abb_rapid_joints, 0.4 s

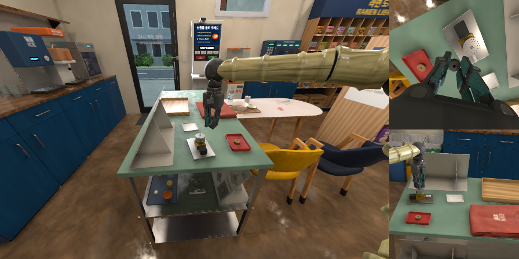R joints 131 34 66 102 -58 -85 -87, 691 -93 147, 1 0 -100, 56 83 0, 23. Torso joints 429. Camera 140 -2 441, 86 -1 -51, -2 -100 0
MoveAbsJ [131.4,34.4,65.6,102.4,-57.8,-84.8,-86.7], vmax, fine, tool0;
g_MoveTo 23.1;
Set_torso [428.6];

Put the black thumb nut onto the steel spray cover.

MoveAbsJ [126.8,31.5,72.4,102.4,-59.5,-86.8,-117.3], vmax, fine, tool0;
g_MoveTo 13.5;
